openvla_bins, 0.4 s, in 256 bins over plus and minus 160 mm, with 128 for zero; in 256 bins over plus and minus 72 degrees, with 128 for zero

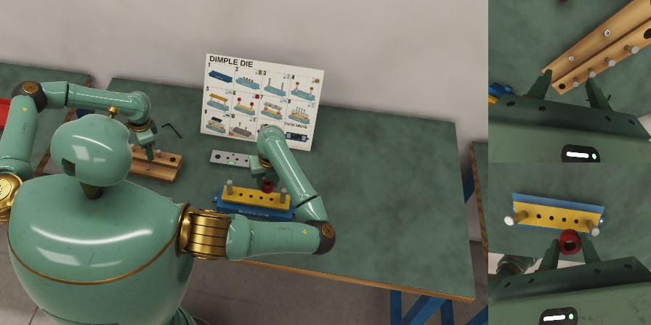R 72 67 1458, -1 61 79, 98 -13 12, 39. L -325 -43 1572, 0 61 79, -44 -71 55, 65. Base. Camera 1352, 0 -61 -79

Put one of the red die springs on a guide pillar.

165 128 132 128 120 116 68 128 128 128 128 128 128 150 128 128 128
